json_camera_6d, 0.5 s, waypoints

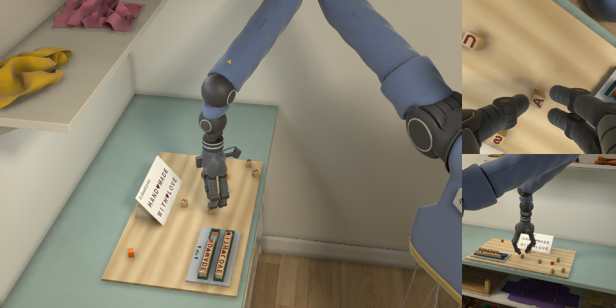R -53 131 1674, -1 85 53, 34 51 -79, 23, tips 0 -23 176, 15 22 178, -15 22 178. Base. Camera 1920, 1 -82 -57
{"arm": {"position": [-0.053, 0.131, 1.674], "rotation": [0.940, -0.173, 0.296, 0.342, 0.505, -0.792], "gripper": 0.023, "thumb": [0.000, -0.023, 0.176], "index": [0.015, 0.022, 0.178], "middle": [-0.015, 0.022, 0.178]}, "base": [0.000, 0.000, 0.000]}

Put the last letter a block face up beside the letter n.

{"arm": {"position": [-0.053, 0.142, 1.682], "rotation": [0.949, -0.159, 0.271, 0.314, 0.514, -0.798], "gripper": 0.022, "thumb": [0.000, -0.024, 0.177], "index": [0.015, 0.021, 0.178], "middle": [-0.015, 0.022, 0.178]}, "base": [0.000, 0.000, 0.000]}
